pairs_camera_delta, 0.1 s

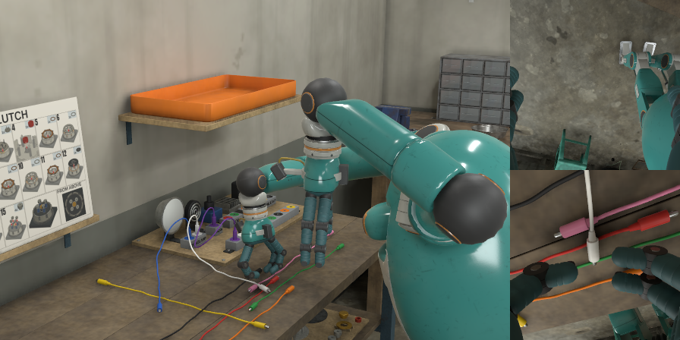R 21 259 1758, 13 98 15, 75 -19 63, 27, tips 0 -23 130, 12 21 131, -12 21 130. L 108 117 1193, 0 96 26, 25 -26 93, 126, tips 0 75 145, 12 -74 147, -12 -74 147. Base. Camera 752, 0 -96 -26

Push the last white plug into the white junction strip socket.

R: position x=-2 y=+18 z=+8 rotation rx=+0.0 ry=-0.2 rz=+0.0 grip=-1 thumb thumb_x=+0 thumb_y=+0 thumb_z=+0 index index_x=+0 index_y=+0 index_z=+0 middle middle_x=+0 middle_y=+1 middle_z=+0 | L: position x=+0 y=+0 z=+0 | base forward=+0 left=+0 turn_left=+0.0
